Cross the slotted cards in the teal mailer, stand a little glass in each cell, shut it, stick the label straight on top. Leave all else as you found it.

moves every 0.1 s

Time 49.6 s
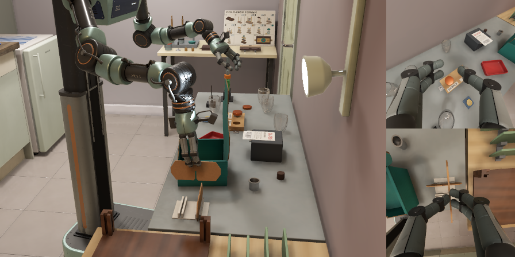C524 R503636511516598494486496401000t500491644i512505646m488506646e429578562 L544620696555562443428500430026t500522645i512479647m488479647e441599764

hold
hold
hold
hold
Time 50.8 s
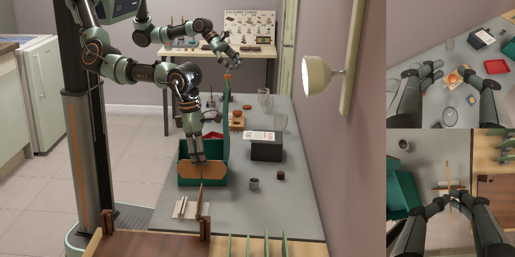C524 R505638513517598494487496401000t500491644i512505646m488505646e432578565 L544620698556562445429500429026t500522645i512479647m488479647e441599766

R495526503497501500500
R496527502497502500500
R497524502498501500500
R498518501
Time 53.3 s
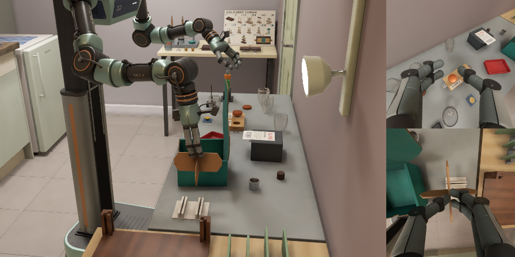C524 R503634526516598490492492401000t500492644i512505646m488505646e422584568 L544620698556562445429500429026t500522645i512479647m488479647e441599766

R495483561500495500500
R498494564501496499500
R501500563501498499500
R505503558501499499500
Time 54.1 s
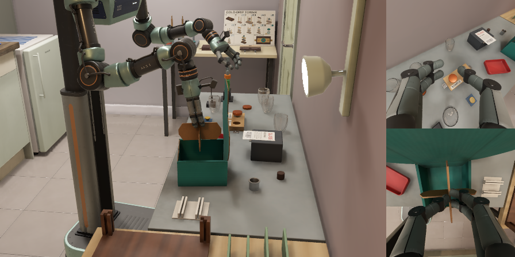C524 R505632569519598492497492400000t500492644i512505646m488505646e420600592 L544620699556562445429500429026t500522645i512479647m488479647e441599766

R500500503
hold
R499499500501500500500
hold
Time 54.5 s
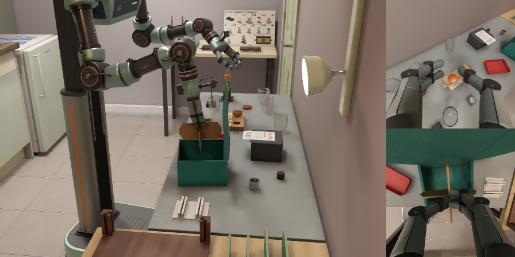C524 R505632570520598492497492400000t500492644i512505646m488505646e420600593 L544620699556562445429500429026t500522645i512479647m488479647e441599766

hold
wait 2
R499499499
hold
hold
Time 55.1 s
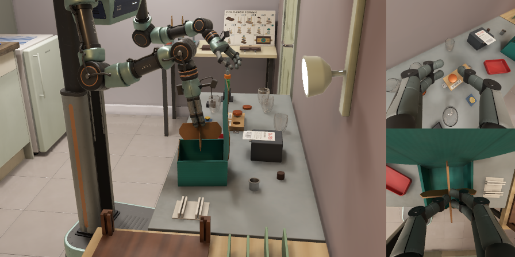C524 R505632570520598492497493400000t500492644i512505646m488505646e420600593 L544620699556562445429500429026t500522645i512479647m488479647e441599766

hold
R501507499
R503517499499499500500
R502527499
R500534500t500520489i500481490
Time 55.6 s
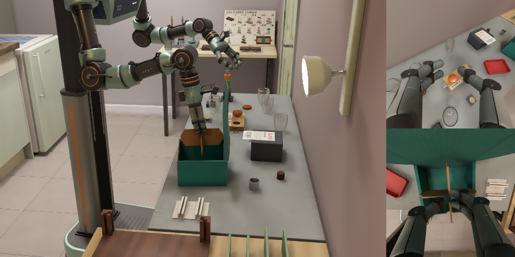C524 R506639569519598492498492400000t500492644i512505646m488505646e420600595 L544620699556562445429500429026t500522645i512479647m488479647e441599766

R498536500
R497534501
R496528501
R496520500
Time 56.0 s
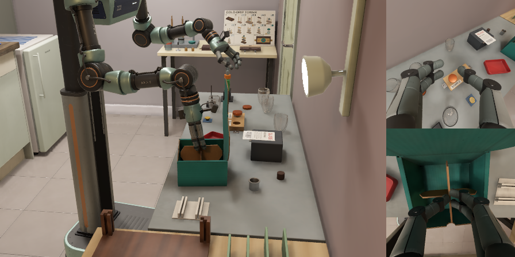C524 R506654569519598492498492400000t500491644i512505646m488505646e418602598 L544620699556562445429500429026t500522645i512479647m488479647e441599766

R498514500
R499510500
R499505500
hold
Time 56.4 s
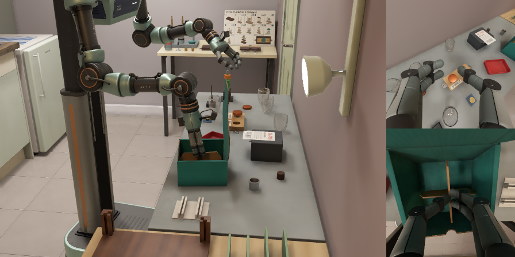C524 R505659569519598492498492400000t500491644i512505646m488505646e418602599 L544620699556562445429500429026t500522645i512479647m488479647e441599766

hold
hold
R500498501t500511495i500490495m500490495
R500497500t500499500i500499500m500499500
R499496500t500499500i500501500m500501500
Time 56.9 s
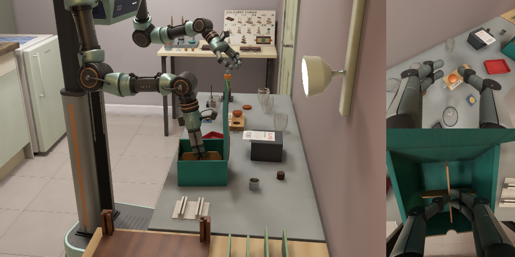C524 R505659569520598491498492400000t500489645i512506646m488506646e418602599 L544620699556562445429500429026t500522645i512479647m488479647e441599766

R499494500t500498500i500503500m500503500
R499488501t500497500i500504500m500504500
R499481503502499501500i500504500m500504500
R500485505514497506500i500505500m500505500
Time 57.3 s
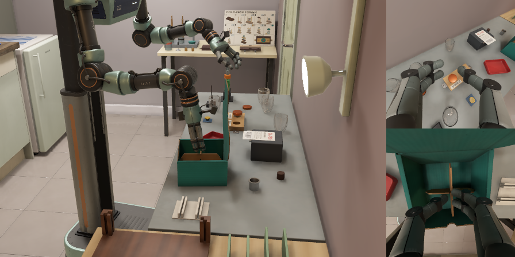C524 R505653570518598495499496400007t500487645i512510646m488510646e418602598 L544620699556562445429500429026t500522645i512479647m488479647e441599766

R501493506525496511500i500504500m500504500
R501500504519497509500t500499500i500503500m500503500
R500505501508499504500i500502500
R498508501
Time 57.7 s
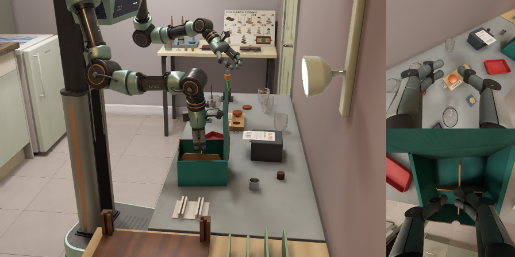C524 R506654572507598518502518402011t500486645i512514646m488514646e427597590 L544620698556562445429500429026t500522645i512479647m488479647e441599766

R498508501t500499500m500501500
R498509502
R500509501
R500510500
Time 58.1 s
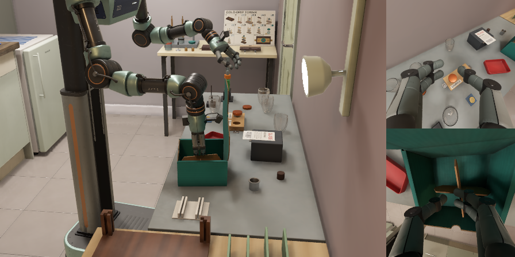C524 R505658572507598518502518402012t500485645i512514646m488514646e427598591 L544620699556562445429500429026t500522645i512479647m488479647e441599766

R500510499t500500501m500501501
R500509500
R499508500m500502501
R498507500i500503501
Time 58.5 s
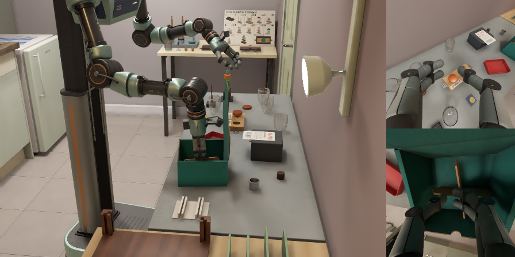C524 R506661572508598518502518402009t500485646i512511645m488511646e428598592 L543620699556562444429500429026t500522645i512479647m488479647e441599766

Ri500504502m500505502
Rt500499500i500505502
Ri500505503m500506502
Ri500506503 Lt500505500i500495500m500495500
R498502500i500507503m500507502 Lt500508500i500492500m500492500
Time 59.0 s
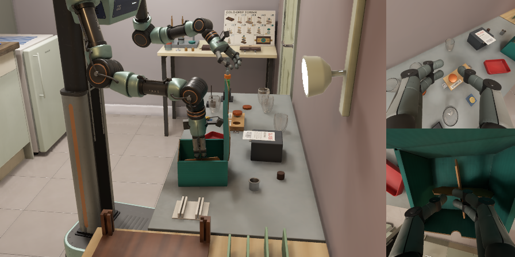C524 R506661572508598517502517402010t500485645i512511645m488511646e428598592 L544620699556562444429500429028t500523645i512478647m488478647e441599766

R497499500m500508502 L500499500501500500500
R498493499i500507503m500508502 L502501503504501499500i500496500m500496500
R498487499500500500500i500506502 L505503507509503498500
R499480500i500501500m500499500 L509506513515506497500
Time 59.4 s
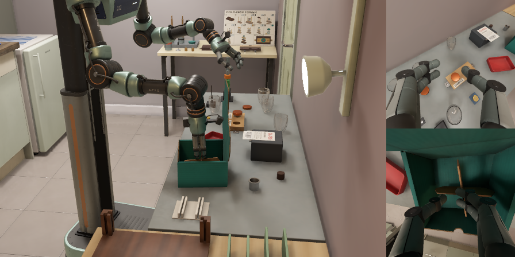C524 R506658572508598517502517402017t500484645i512518648m488519648e427598591 L545621700555565448428506431041t500530645i512471647m488471647e443599766

R498474501i500497499m500496499 L513509518521508496500
R499465502500500499500i500496498 L519513525528512496500
R500460504499500496500m500497499 L524516529532515498500
R501462512497498486500 L528519533534519502500
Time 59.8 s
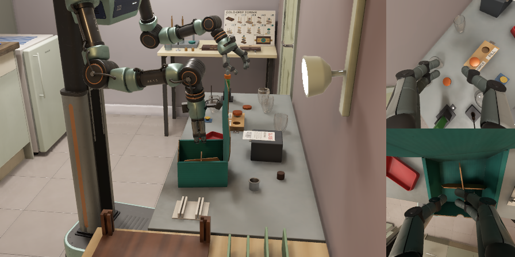C524 R506644573511598516502516401014t500484645i512515647m488515647e425597589 L553627711551579467418533452041t500530645i512471647m488471647e453600762

R502467522495497476500 L529520535535522505500
R503469527495496470500 L529520536534524509500
R503469529496495468500 L530521537531526512500
R503473527498495471500 L528519534526526515500
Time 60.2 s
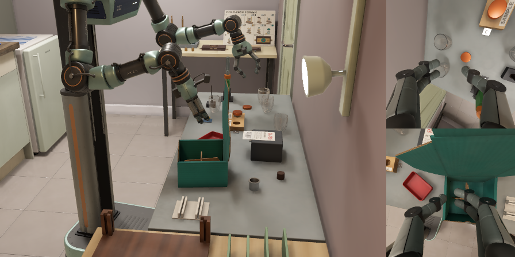C524 R508630583548587511512506401013t500484645i512515646m488515647e404600590 L566637727533594494406533502041t500530645i512471647m488471647e472597752

R504476524500496474500 L527518531522525516500
R504481518501497479500 L522515524516521514500
R502485514500497483500 L517512520512517512500
R500490510500498488500 L510507514508511509500
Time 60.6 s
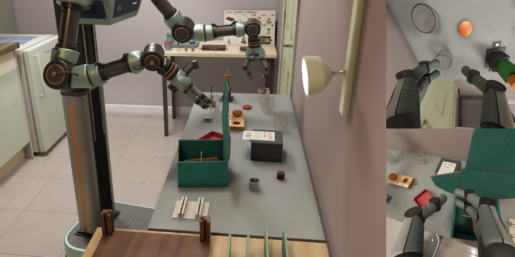C524 R511621592573567514519501402013t500484645i512515646m488515647e391599592 L576644739512599512408507538041t500530645i512471647m488471647e490589744

R499493506501499492500 L506504509504507506500
R499496503501500496500 L502501504502504502500
hold
hold
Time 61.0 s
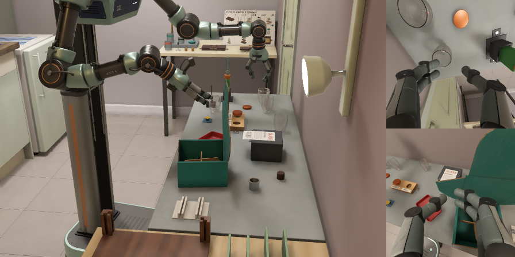C524 R511619594577561515519500402013t500484645i512515646m488515647e388598593 L578646741508598516411500545041t500530645i512471647m488471647e494585742

hold
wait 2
L498499500
hold
hold
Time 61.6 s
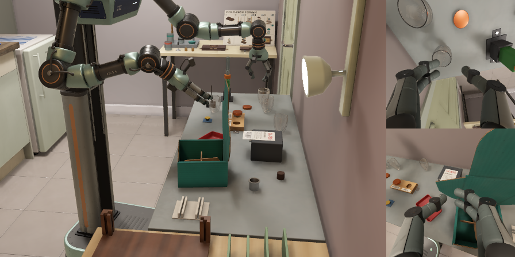C524 R511620593577562515519500402013t500484645i512515646m488515647e388598593 L577646741508598516410500544041t500530645i512471647m488471647e494586742

L499499500
hold
L499501500t500497500i500505500m500504500
L501508502t500496500m500505500
L502517504t500496500i500505500m500505500
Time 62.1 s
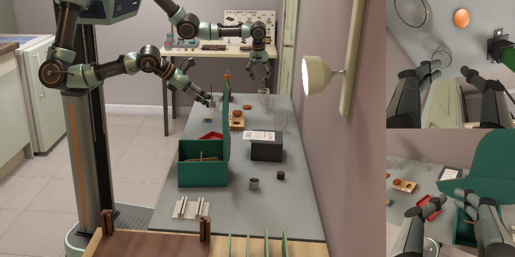C524 R511620593577562515519500402013t500484645i512515646m488515647e388598593 L578648742508598516410500544035t500527645i512475647m488475647e494585742

L502525505t500496500i500505500m500505500
L502529504t500496500i500505500m500505500
L501524502t500496500i500505500m500505500
L499518501t500496500i500505500m500505500
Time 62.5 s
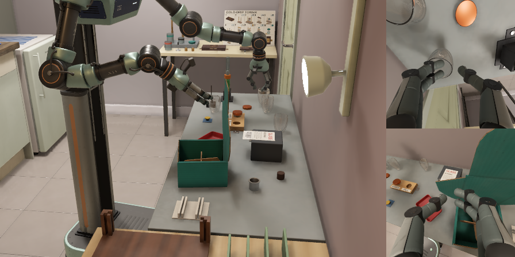C524 R511620593577562515519500402013t500484645i512515646m488515647e388598593 L579660743508598516410500544024t500522645i512481647m488480647e497583740

L499507500t500496500i500505500m500505500
Lt500496501i500505500m500505500
Lt500496501i500505500m500505500
L499499501t500495500i500505500m500505500
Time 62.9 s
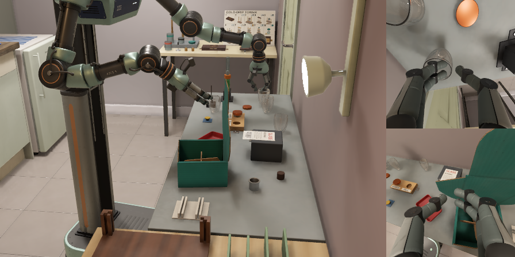C524 R511620593577562515519500402013t500484645i512515646m488515647e388598593 L579661743508598516410500544014t500517646i512487647m488486647e498583739

Lt500494500i500505500m500505500
Lt500494500i500506500m500505500
Lt500495500i500506500m500505500
Lt500499500i500501500m500503500
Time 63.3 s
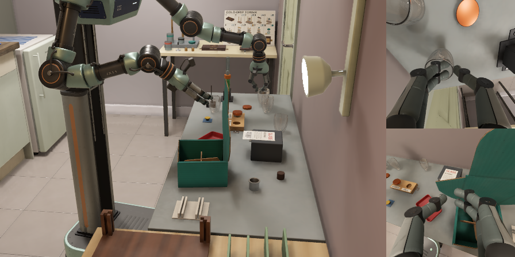C524 R511620593577562515519500402013t500484645i512515646m488515647e388598593 L579661743508598516410500544005t500513646i512491648m488490647e498582739

L498499500t500493497i500505498m500505498
Lt500487493i500509495m500509495
Lt500483492i500513494m500512494
Lt500484492
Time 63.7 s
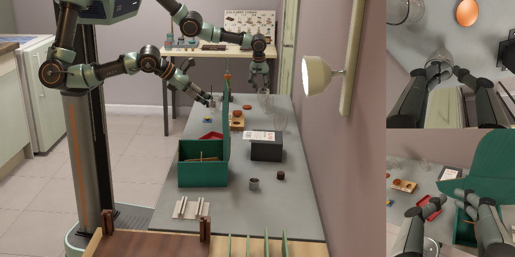C524 R511620593577562515519500402013t500484645i512515646m488515647e388598593 L579661743508598516410500544002t500511645i512492647m488492646e498583739

hold
hold
L499490500
L499480500
L497468500
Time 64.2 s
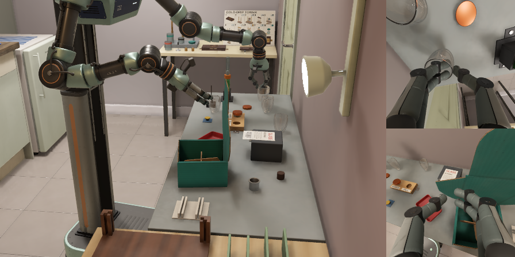C524 R511620593577562515519500402013t500484645i512515646m488515647e388598593 L579656743508598516410500544002t500511645i512492647m488492646e496584740

L493460498499499499500
L483467491498498496500
L473478485497496494500
L466483481496496492500
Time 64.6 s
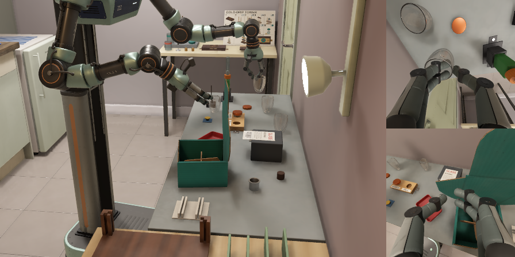C524 R511620594577562515519500402013t500484645i512515646m488515647e388598593 L571643738514598513409508541002t500511645i512492647m488492646e487591745

L462482478495496491500
L458482475493495491500
L454481473491494491500
L455481473490495492500
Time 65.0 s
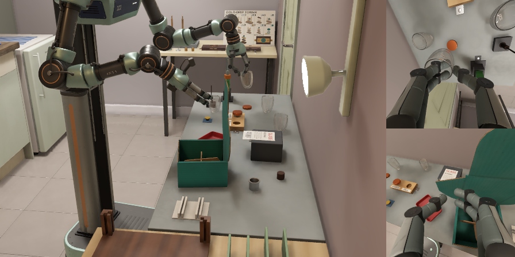C524 R511620593577562515519500402013t500484645i512515646m488515647e388598593 L553636727527596504408524532002t500511645i512492647m488492646e467600749

L460483476490496493500
L466486480491496494500t500485493i500513494m500512495
L475490485493497496500
L484493491495498498500
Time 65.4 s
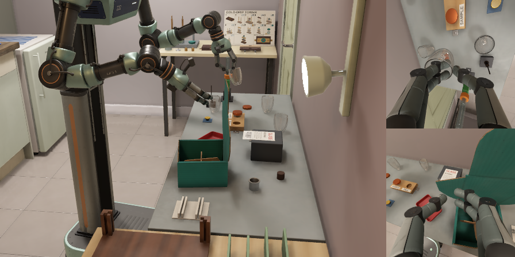C524 R511620593577562515519500402013t500484645i512515646m488515647e388599593 L540630719535594495409535524002t500511645i512492647m488492646e451603750

L492496496
hold
hold
hold
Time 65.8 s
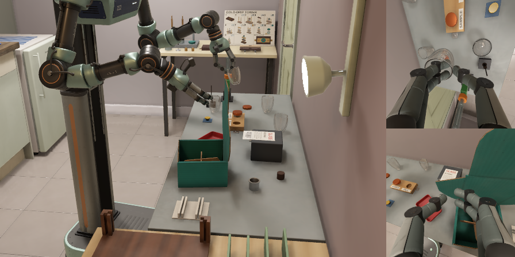C524 R511620593577562515519500402013t500484645i512515646m488515647e388599593 L539630718535593494409535523002t500511645i512492647m488492646e450604750

hold
B499495495
B497486486
B494474476
B491464466
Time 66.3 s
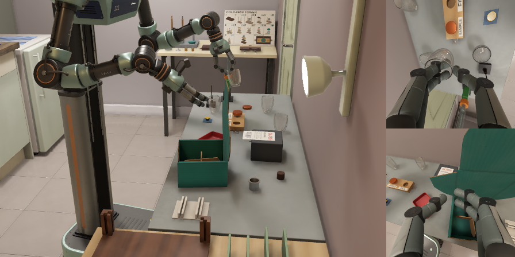C524 R505619586578562512515500401013t500484645i512515646m488515647e382599589 L538631709534594492410535526002t500511645i512492647m488492646e449604744

B489454457
B486447450
B485442445
B484439441
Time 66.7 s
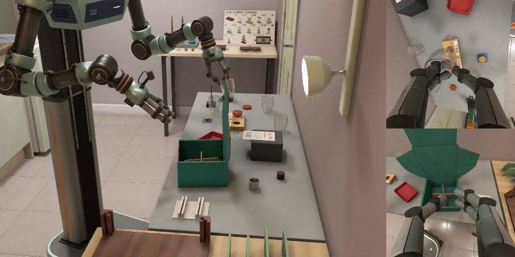C524 R477620552579562501501500400013t500484645i512515646m488515647e355598574 L527630669533594487415535539002t500511645i512492647m488492646e445604718

B483437439
B482436438
B483440441
B485444445
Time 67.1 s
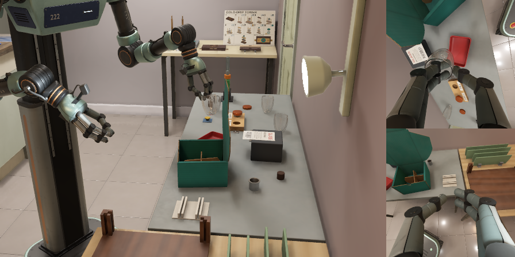C524 R435620517578562486482500402013t500484645i512515646m488515647e320598562 L506630623530594482424535555002t500511645i512492647m488492646e435604686

B487449451
L502500503499500500500 B489456458
B491464466
B494476476
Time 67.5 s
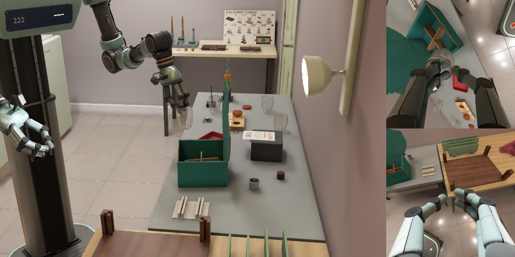C524 R402620498575561476469501405013t500484645i512515646m488515647e295599558 L486630593528593478432536564002t500511645i512492647m488492646e425604665

L502500503 B497486486
hold
hold
Lt500486494i500514493
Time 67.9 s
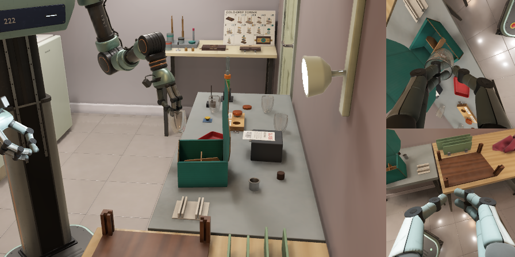C524 R396620495574562474467500406013t500484645i512515646m488515647e290599557 L483630589527593477433536565002t500511645i512492647m488492646e423604662

hold
hold
hold
hold
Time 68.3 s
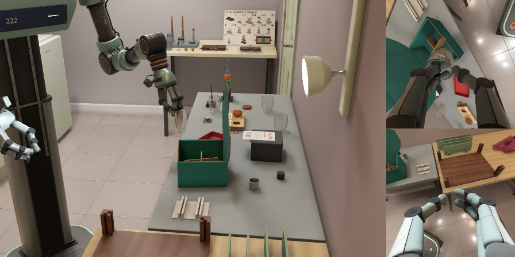C524 R396620495574562474467500406013t500484645i512515646m488515647e290599557 L483630589527593477433536565002t500511645i512492646m488492646e422604662

hold
hold
L506500496502499500500
L513500489504498501500
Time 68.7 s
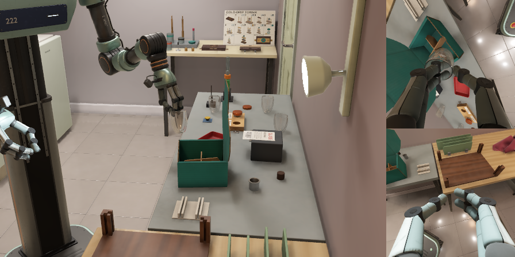C524 R396620495574562474467500406013t500484645i512515646m488515647e290599557 L484630588527594478433535565002t500511645i512492646m488492646e423604660

L522500479506497502500
L529501472509496502500
L534502468511497503500
L537502467511499504500
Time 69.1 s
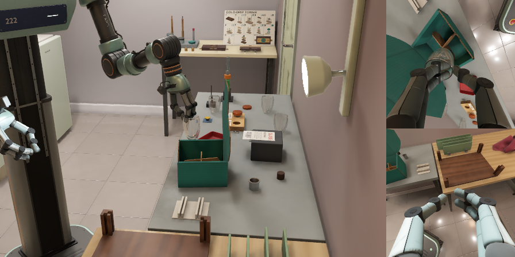C524 R396620495574562474467500406013t500484645i512515646m488515647e290599557 L496632577524597491429523566002t500511645i512492646m488492646e432601638

L536501469510500504500
L531501473510501504500
L523500480508502503500
L514500487504502501500
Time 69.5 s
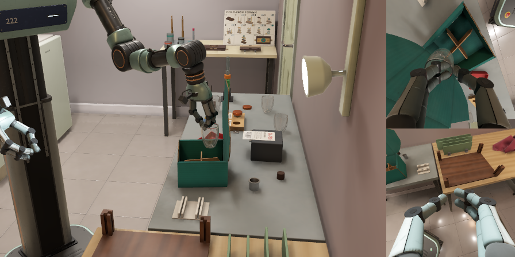C524 R396620495574562474467500406013t500484645i512515646m488515647e290598557 L510632565517598506428509569002t500511645i512492646m488492646e445588618

L507500494502502500500
hold
hold
hold
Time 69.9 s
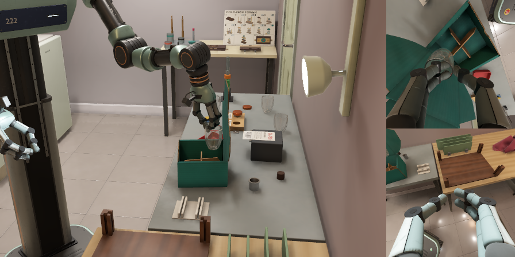C524 R396620495574562474467500406013t500484645i512515646m488515647e290598557 L512633563517598507430507571002t500511645i512492646m488492646e447585615

L500499501
hold
L500501501
L499508500500499500500
L499517499
